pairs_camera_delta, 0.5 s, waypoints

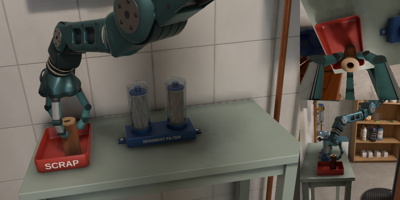R -207 68 803, 7 92 40, 83 17 -54, 38, tips 0 -27 152, 25 14 153, -23 13 152. Camera 454, -7 -91 -40

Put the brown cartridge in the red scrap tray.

position x=+0 y=-27 z=-14 rotation rx=+0.4 ry=+0.1 rz=-0.3 grip=+33 thumb thumb_x=+0 thumb_y=-19 thumb_z=+1 index index_x=+16 index_y=+9 index_z=+0 middle middle_x=-17 middle_y=+10 middle_z=+0
